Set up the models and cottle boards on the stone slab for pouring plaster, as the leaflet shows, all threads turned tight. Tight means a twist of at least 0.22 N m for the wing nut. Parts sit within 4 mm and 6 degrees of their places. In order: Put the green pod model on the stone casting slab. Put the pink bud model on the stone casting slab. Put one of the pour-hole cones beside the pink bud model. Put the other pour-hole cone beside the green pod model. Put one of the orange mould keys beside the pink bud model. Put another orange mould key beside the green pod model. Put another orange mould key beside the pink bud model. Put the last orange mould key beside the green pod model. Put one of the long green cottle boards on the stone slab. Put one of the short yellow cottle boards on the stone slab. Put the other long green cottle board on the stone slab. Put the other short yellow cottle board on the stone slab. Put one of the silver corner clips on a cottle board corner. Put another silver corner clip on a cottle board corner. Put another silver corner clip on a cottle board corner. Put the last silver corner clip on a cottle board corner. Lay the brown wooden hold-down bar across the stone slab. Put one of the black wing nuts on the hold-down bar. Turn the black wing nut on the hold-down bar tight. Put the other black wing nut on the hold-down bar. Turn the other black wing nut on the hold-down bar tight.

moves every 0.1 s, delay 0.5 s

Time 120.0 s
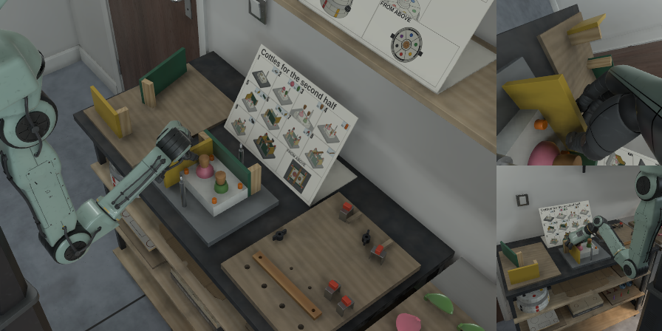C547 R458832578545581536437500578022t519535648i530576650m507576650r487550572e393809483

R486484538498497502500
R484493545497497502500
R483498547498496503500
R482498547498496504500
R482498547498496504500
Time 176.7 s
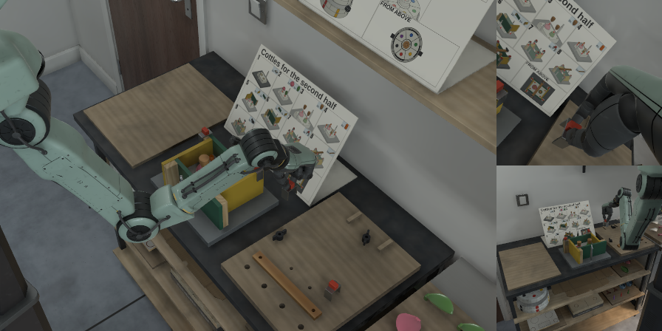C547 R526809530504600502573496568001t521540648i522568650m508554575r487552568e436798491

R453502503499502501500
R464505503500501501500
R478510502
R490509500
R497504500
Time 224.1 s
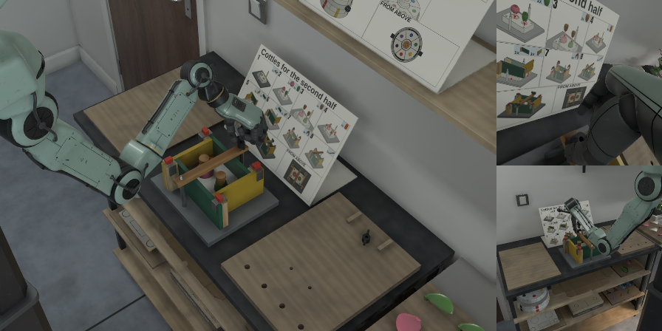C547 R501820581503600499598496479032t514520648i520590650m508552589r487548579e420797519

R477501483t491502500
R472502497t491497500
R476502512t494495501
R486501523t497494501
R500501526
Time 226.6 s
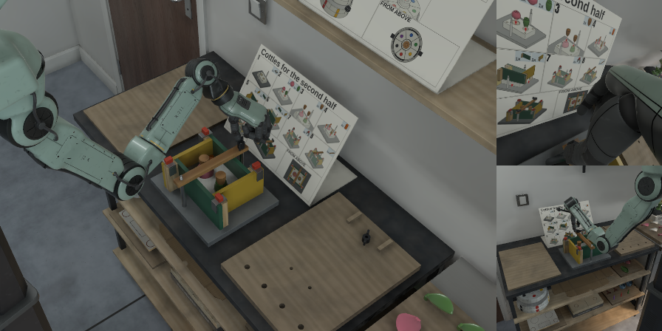C547 R504820582503600499598497479033t516518648i520590650m508552589r487548579e422796521

R518500483t501505500
R509500475t500506500
R496500474t498505500
R482500480t495504500
R475501491t494500500
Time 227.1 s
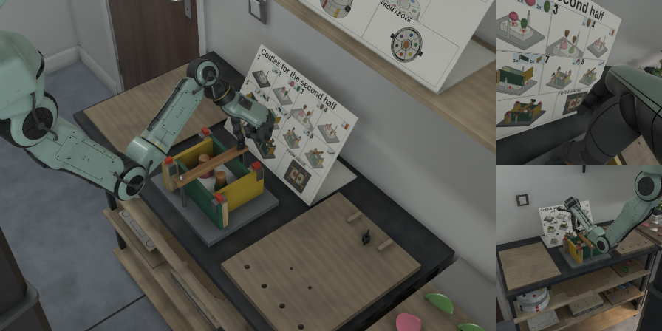C547 R505820581504600499598496479032t521520649i520590650m508552589r487548579e422796521

R474501506t494497500
R481501518t496495500
R493501526t499494500
R507500525t501494500
R518500519t503495501
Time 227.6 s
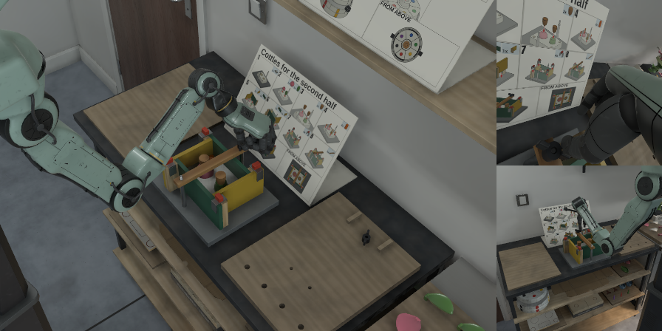C547 R505820570504600500598496479023t522529649i520590650m508552589r487548579e421799515

R522499508t504497501
R520499498t505500500
R516500491t504503500
R512500488t503506500
R508500487t501510500
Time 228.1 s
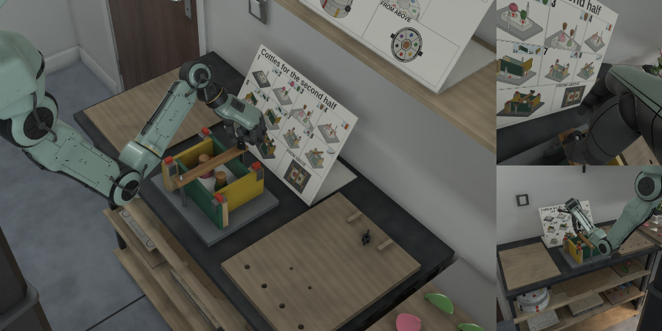C547 R501820580504600499598496479030t515522648i520590650m508552589r487548579e419798519

R506500487t498514499
R505500489t494517499
R504501491t491520498
R504501492t490522498
Rt489524497
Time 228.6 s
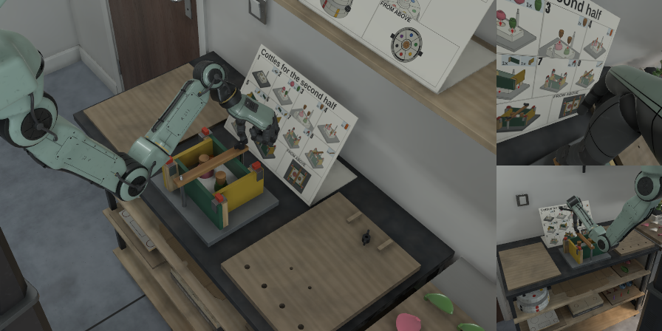C547 R509820579503600500598497479041t524511649i520590650m508552589r487548579e424795521

Rt487525497
Rt486527496
Rt485527495
Rt484528495
R504500493t483529494
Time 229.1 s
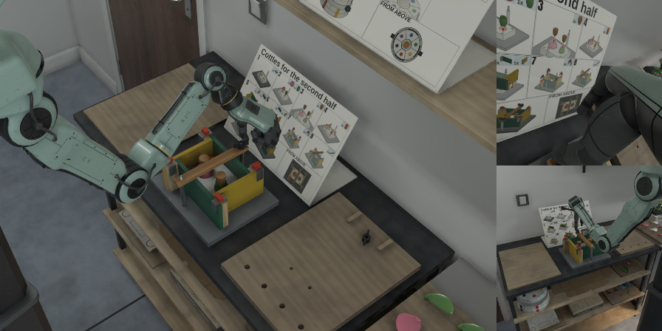C547 R509820577503600500598497479040t529512649i520590650m508552589r487548579e424796519

Rt483530493
Rt482530493
Rt482531492
Rt482531492
Rt484529492
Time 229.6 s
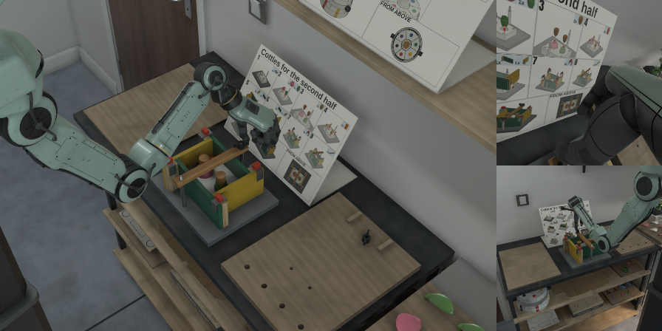C547 R509820578503600500598497478036t526516649i520590650m508552589r487548579e424796519

R506500488t484528492
Rt484528492
hold
Rt483528492
hold
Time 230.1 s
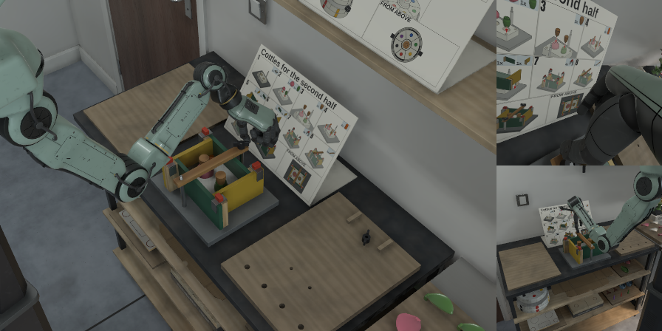C547 R509820578503600500598497478030t521522649i520590650m508552589r487548579e424796520

hold
Rt483528491
hold
hold
R506499488
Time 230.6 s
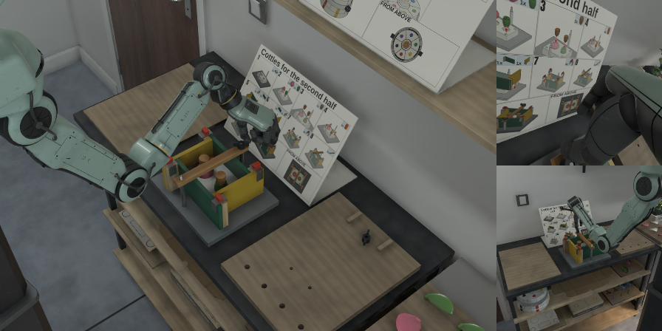C547 R509820578503600500597497478029t521522649i520590650m508552589r487548579e424796519

hold
Rt483527492
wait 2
R505499493t484526492
R503499498
R502499501
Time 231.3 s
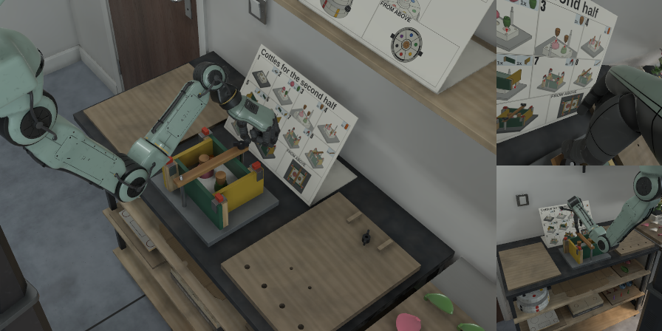C547 R509820578503600500597497478029t520523649i520590650m508552589r487548579e424796520

R503497502t495515497i500499500
R505488499t503505500i500496500
R507483492t506494503
R516491484t508492503i500496500
R528503476i500496500
R535510470500499500500t501498500i500496500
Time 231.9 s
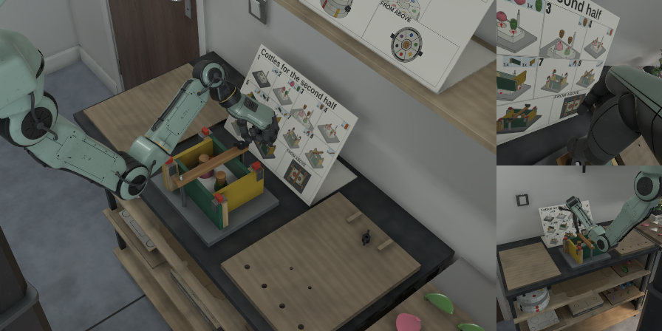C547 R508820581504600500597496478019t514532647i520590650m508552589r487548579e424795521

R538512466i499500500
R538511464t500506499i500495499m500500499r500500499
R538511465t500499500i500499500m500501501r500500501
R538511466t500502500i500497500m500501500r500500501
R538511466t501509498i501490498m500500498r500501498
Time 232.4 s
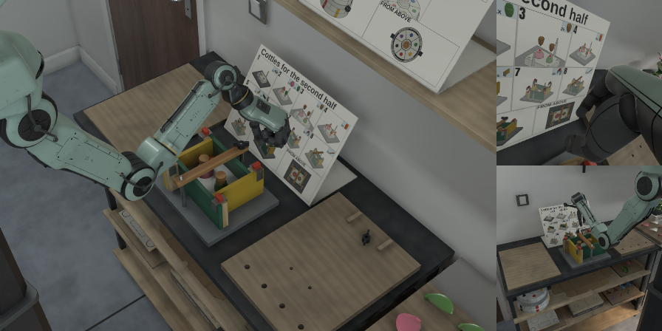C547 R521817570503600499598497479017t519531648i520584650m508552589r487548579e430794518

R538511466t500499500i500500501m499500500r500501500
R538511466500499500500t500496501i500502501r500500501
R538511465
R537511466m500500501
R537511467
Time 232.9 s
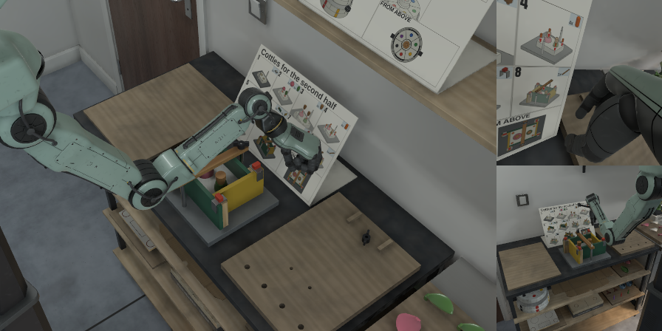C547 R540823553503600500598497480015t519533648i520581650m508553589r487548580e437793512

R537511466t500499500
R537511467
R536511468
R528513475
R519514483
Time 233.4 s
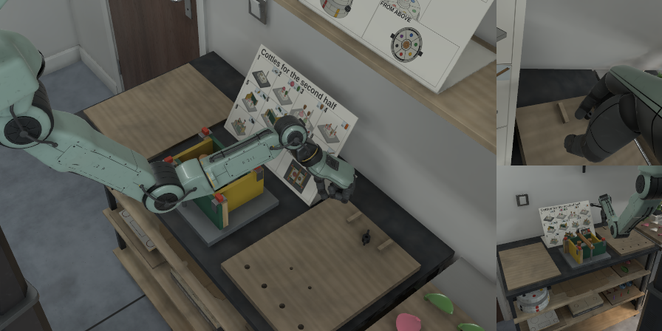C547 R561830534502600499598498481016t519531649i521581650m508552589r487548580e449788506

R510509492
hold
hold
hold
R500500500
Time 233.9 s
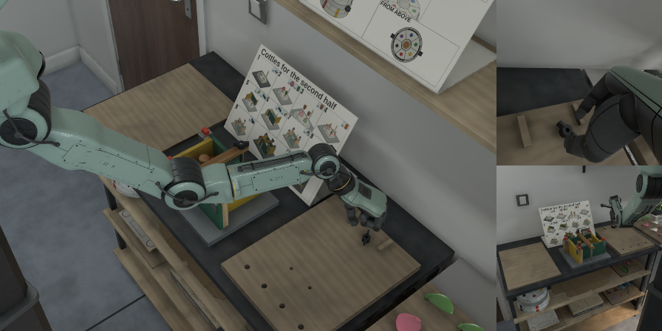C547 R579837518502600500598498481017t519531649i521581650m508552590r487548580e463777500

R500500500
R500505500
R500513500
R500517500
R500516500
R500514500
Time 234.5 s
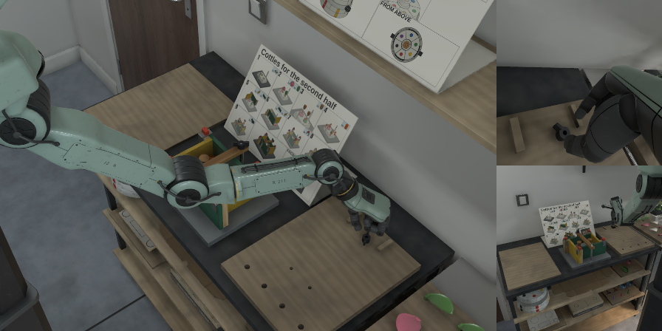C547 R581838516503600499598497481017t519531649i521581650m508552590r487548580e465775499

R500511500
R500507500
hold
hold
Rt500502500i500497500
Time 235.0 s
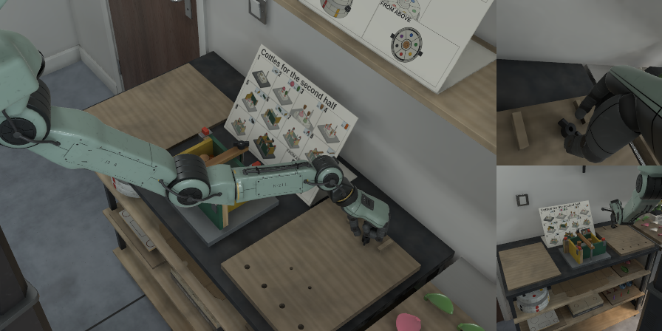C547 R581845516503600499598497481017t519531649i521581650m508552590r487548580e466774499

R499500500t500505500i500494500
Ri500494500
Rt500504500i501494500
Rt500504500i501494500
Rt500504500i501494500
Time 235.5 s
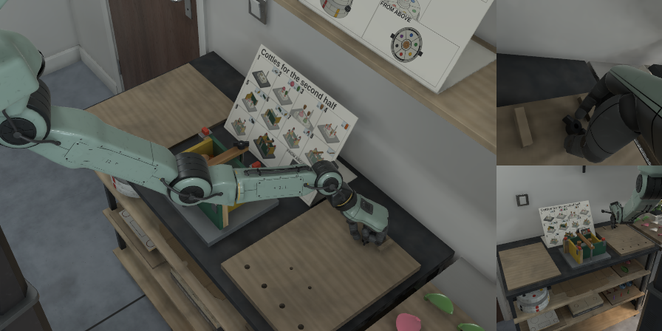C547 R581848516503600499598497481017t519531649i521581650m508552590r487548580e467773499

Rt500501500i500497499
Rt500504499i500494498m500500499r500500498
Rt501508498i501491497m500500496r500500496
Rt501511497i502490497
Rt501510497m500500496r500500496
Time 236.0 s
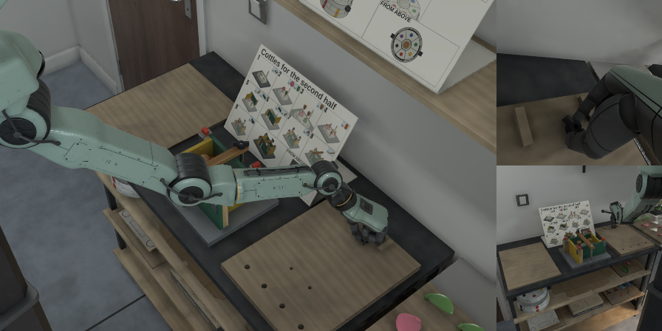C547 R581848516503600499598497481008t520536649i521574651m508552590r487548580e467773499

Rt501511497i502489497m500500496r500500497
Rm500500496r500500497
Rm500500496r500500497
hold
R500499500m500500496r500501497
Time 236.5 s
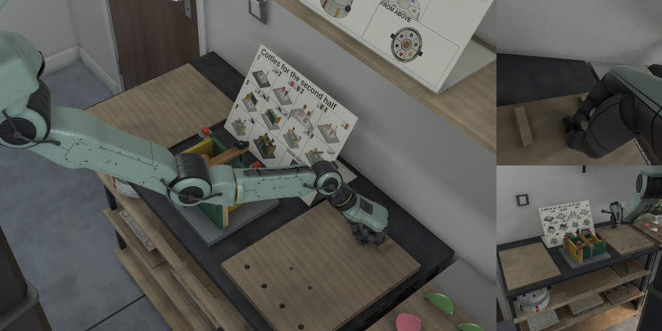C547 R581848516503600499598497481006t520537649i521572650m508553586r487549577e467773499

R500495500
R500489500m500500497r500501497
R500477500500497500500m500501497
R499466500500494500500r500501498
R496458501500491500500
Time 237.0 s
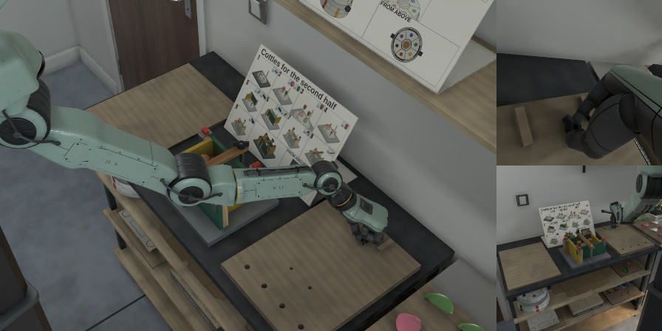C547 R581848516503600499598497481006t520537648i522572651m508553581r487549572e467774499

R493454501500488500500
R484459501500488500500r500501499
R475466503500488501500
R468473504500487501500
R461478505500486501500
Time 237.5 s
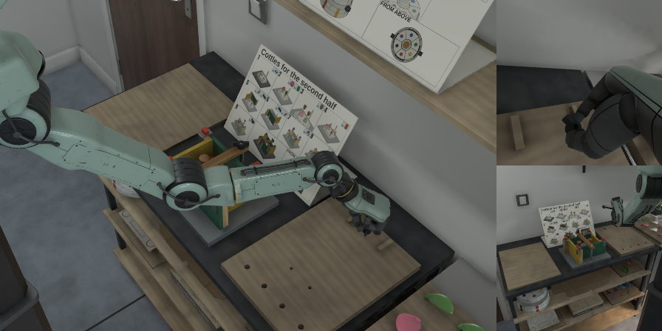C547 R580834516503600500599497489006t520537648i522572651m508554576r487550568e464777497

R453485506500484502500
R449490507500483502500
R448495507500483501500
R447499507500482501500
R447500507501482502500
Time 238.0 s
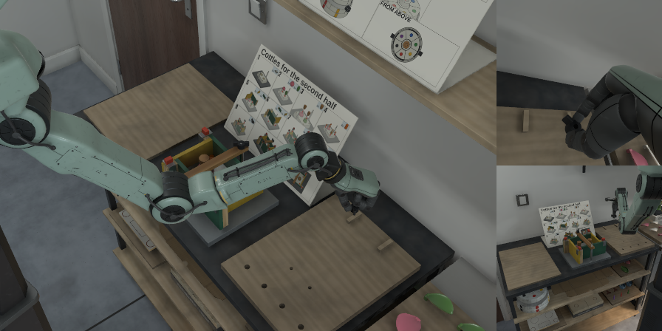C547 R568816518504600500599496511006t520537648i522572651m508554576r487551567e457784495

R447500507501482502500
R447501507500482502500
R447501508500482502500
R448501510500481502500
R448501512500481502500
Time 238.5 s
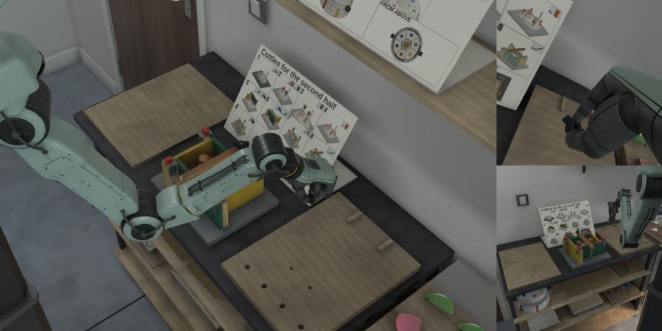C547 R539812521505600501591496542006t520537648i522572651m508554576r487551567e439797491

R448501514500482502500
R449501516500483502500
R449501517500483502500
R450501519500483501500
R450500520500484501500
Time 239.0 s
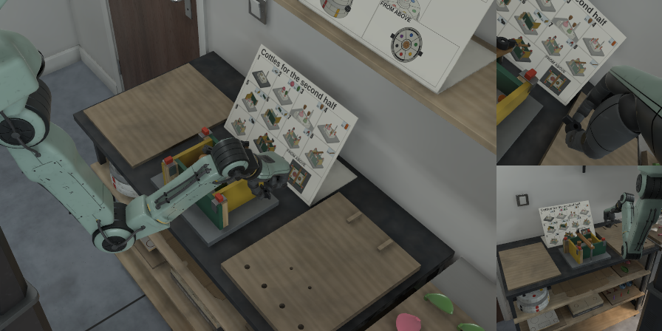C547 R510812526504600502571496571006t520537648i522572651m508554576r487551567e422804488

R450500521500485502500
R452501521501485502500
R456501519501487501500
R463502516500490501500
R474507511500493501500
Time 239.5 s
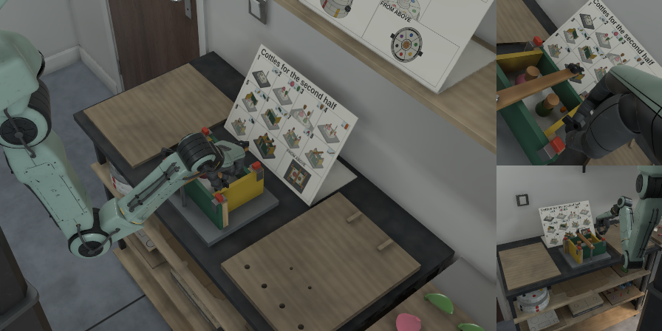C547 R482813535503600502545497589006t520537648i522572651m508554576r487551567e407807486

R486510507501496501500
R495507503
hold
hold
hold
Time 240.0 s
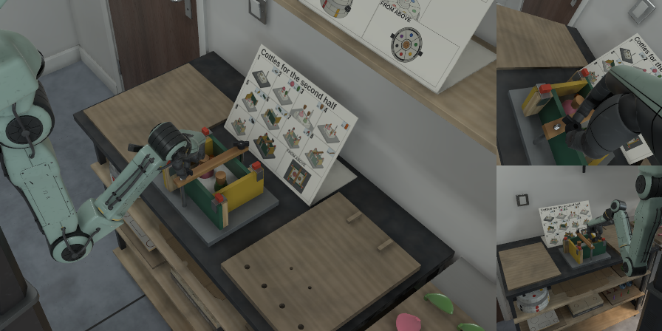C547 R458813545502600502523498597006t520537648i522572651m508554576r487551567e395809484

R500502501
R501504502
R501506502
R500507500
R499507500
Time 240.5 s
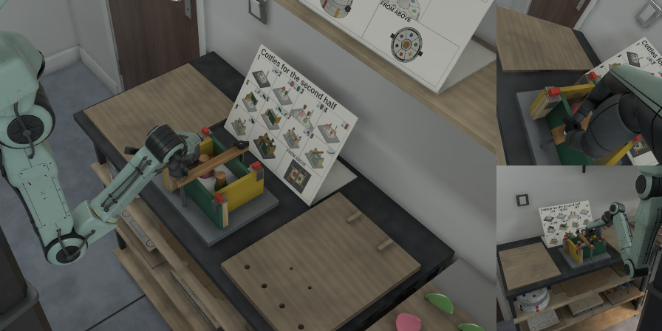C547 R456816546501600503521497598006t520537648i522572651m508554576r487551567e391809482

R500505500
hold
hold
Rt502508498i501492497
Rt500503499i500497499
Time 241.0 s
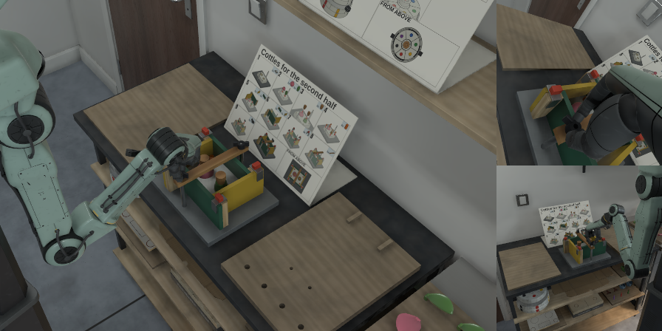C547 R456819547501600503521497598006t520537648i522572651m508554576r487551567e390809482

Rt500499500i500501500
hold
Rt500499500i500501500
Ri500501500
Rt500497500i500503500
Rt500493500i499508500m500499503r500499503
Rt500490500i498511500m500500505r500499506
Rt500490500i498512499m500499509r500499506
Rt500492500i499509499m500499508r500499507
Rt500496500m500501505r500499506
Rt500499500m500500503r500498505
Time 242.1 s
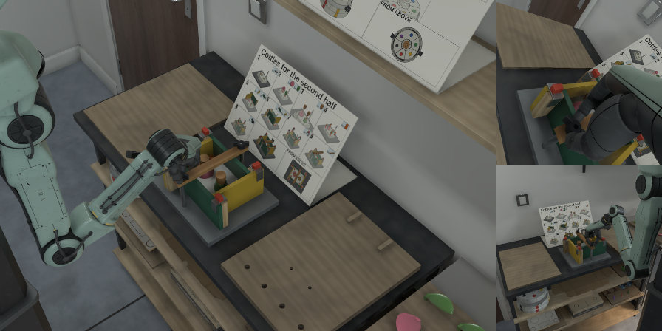C547 R456819547501600503521497598012t519534649i522575651m508554576r487551567e389809481

Rm500500503r500499503
R498501502m500500502
R491501511m500500502
R484501521
R490501526
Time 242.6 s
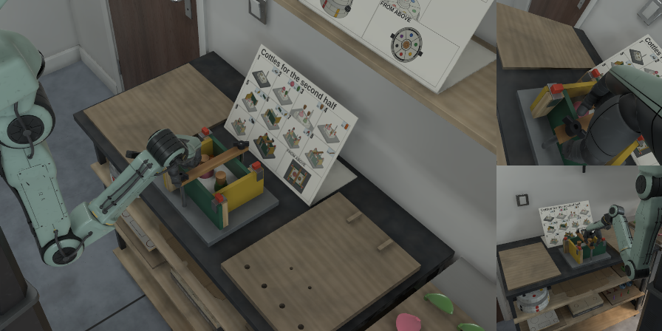C547 R456819547501600503521497598030t519522649i520589650m508553586r487549576e389809481

R501500526m500500501
R515500520
R524500511t501503500
R526500498t498504499
R522500485
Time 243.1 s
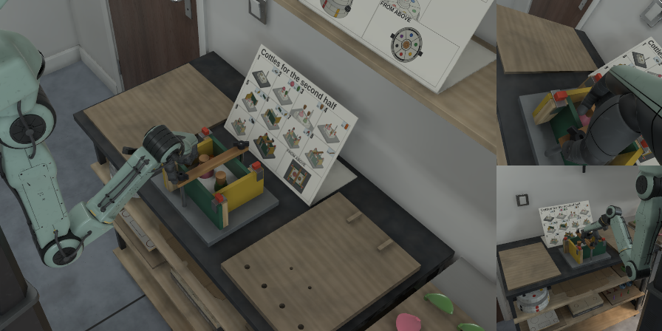C547 R452820552501600502521497598030t519522649i520590650m508553589r487548579e389809480

R511500476t494500500
R498501472t495496500
R484501478t497495501
R476500489t499494501
R475500504
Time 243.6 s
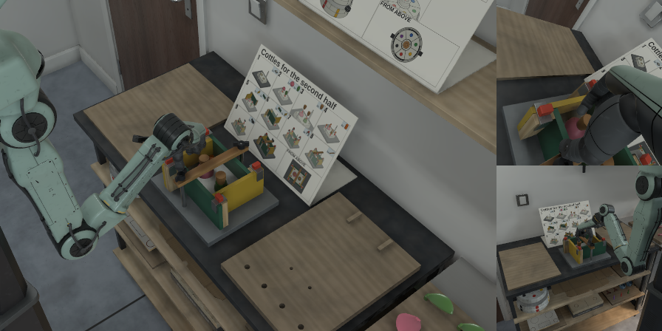C547 R459820560501600502521498598028t524524649i520590650m508552590r487548579e397808486

R480500516t502496501
R492500523t504498500
R504500525t505501500
R516500520t505504500
R524500510t502507500
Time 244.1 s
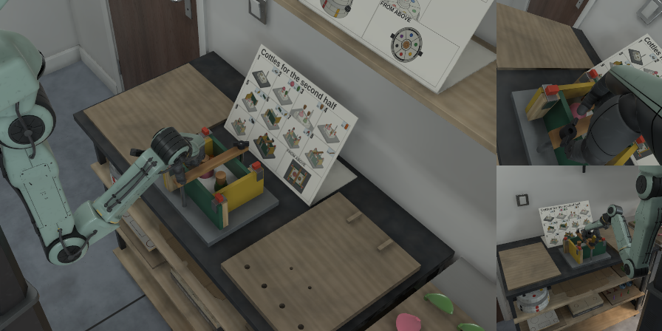C547 R457820549501600503521497598028t516524648i520590650m508552590r487548579e391809482

R526500495t498507499
R522500482t495504499
R509500474500500500500t494501499
R495501472t494496500
R482501480t496494501
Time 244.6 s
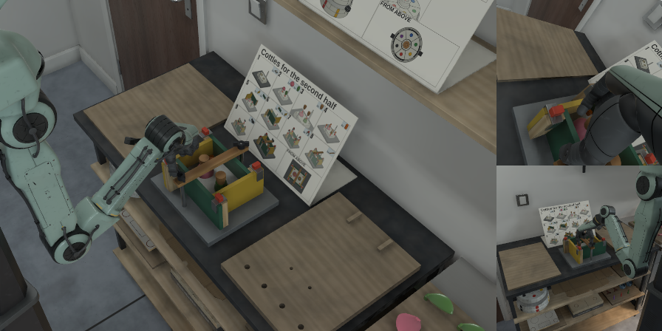C547 R454820560501600502521498598035t523517649i520590650m508552590r487548579e394809484

R474500492t499493501
R475500507
R482500519t503496501
R495500524
R507500524t505501500
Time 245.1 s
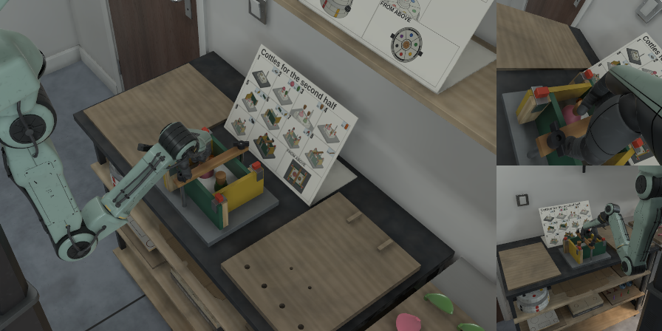C547 R462820551501600503521497598024t518528648i520590650m508552590r487548579e395809484

R519500517t504504500
R526500507t502506499
R525500492t498506499
R519500480t495503499
R506500473t493499500
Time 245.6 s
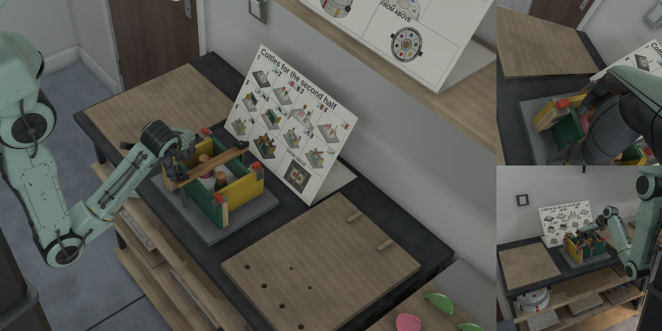C547 R452820555501600502521498598034t516518649i520590650m508552590r487548579e391809481

R492501473t494495501
R480501483t497494501
R474500495t499494501
R477500509t501495501
R483500518t503496500
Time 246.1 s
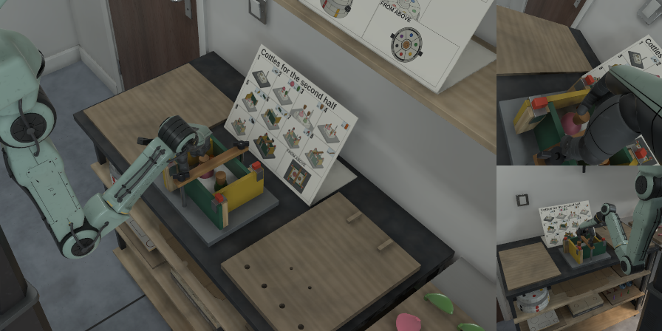C547 R462820557501600502521498598024t524528648i520590650m508552590r487548579e398808486

R491500514t504499500
Rt505501500
Rt504503500
Rt504504500
R501500502t502504500
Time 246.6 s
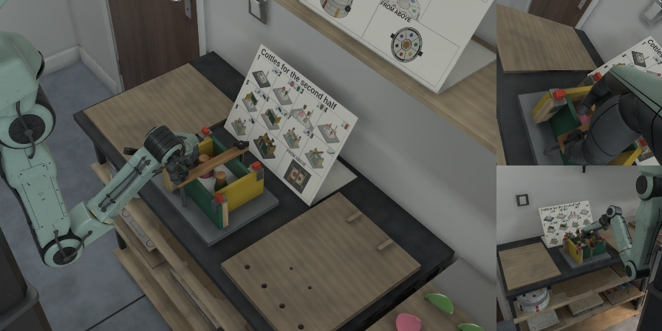C547 R452820552501600502521497598032t515520649i520590650m508552590r487548579e389809481

R506500511t502505500
R512500519t501505500
R520500515t500505499
R526500504t499505499
R523500490t498505499
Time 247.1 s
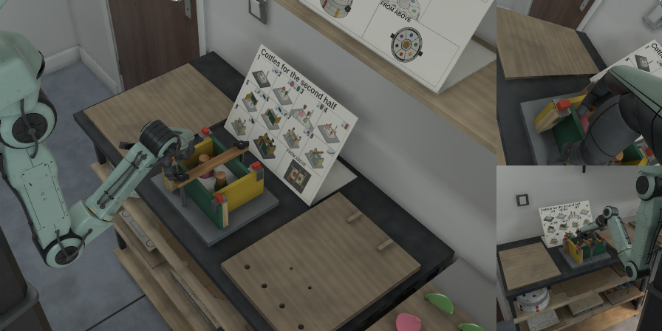C547 R451820554501600502521498598033t520519649i520590650m508552590r487548579e389809481

R515500479t496503500
R502500474t495499500
R489500475t495496501
R479501486t497494501
R473501499t500493501
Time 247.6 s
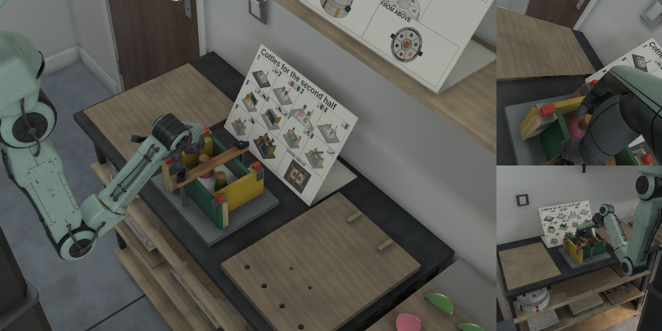C547 R459820560500600502521498598028t524523648i520590650m508552590r487548579e397808486

R477500512t502494501
R485500521t504496500
R496500522t506499500
R505500519t505502500
R510499514t504505500
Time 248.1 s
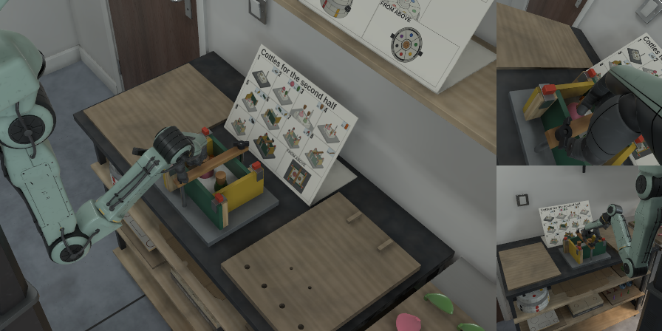C547 R458820549501600503521497598025t516527648i520590650m508552590r487548579e392809482

R512500510t503507500
R512500507t501510499
R511500505t498513499
R508500504t495516499
Rt492519498
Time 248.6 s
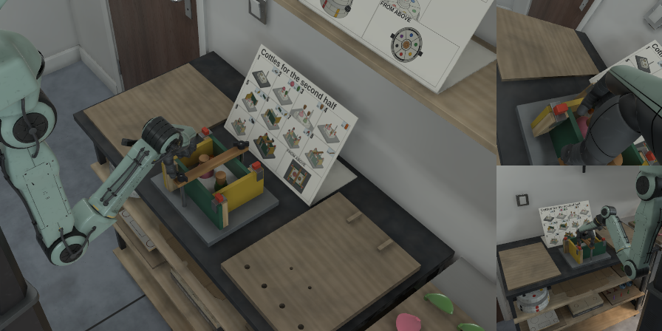C547 R452820558501600502521498598036t519516649i520590650m508552590r487548579e392809483

Rt491521498
Rt489523497
Rt489524497
Rt488525496
Rt488526496
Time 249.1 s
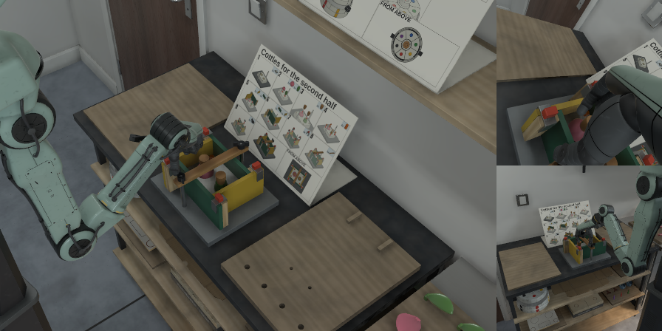C547 R456820560500600502521498598040t527512649i520590650m508552590r487548579e396808486

Rt487527495
Rt487527495
Rt487527494
Rt487527494
Rt487527494
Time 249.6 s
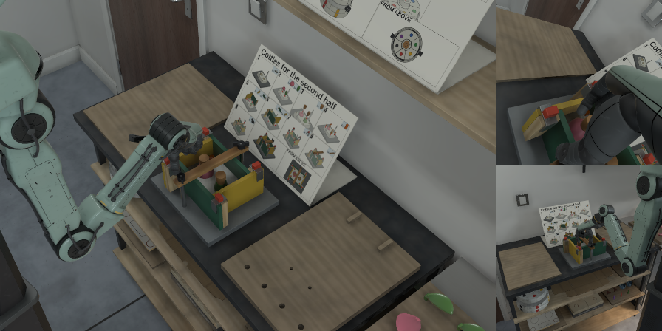C547 R456820560500600502522498598037t525515649i520590650m508552590r487548579e396808485

hold
R506499505t488527493
R501499503t488527493
R497499501t488527493
R495499500
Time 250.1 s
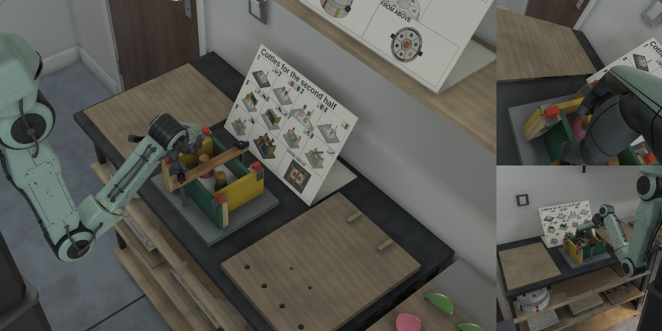C547 R455820560500600502522498598032t522520649i520590650m508552590r487548579e395808485

R493496498t498499500
R494486498t508481505
R498474499501499500500t510478506
R500464500503500498500t508480504i500503500
R503459503505500496500t503485501i499507500
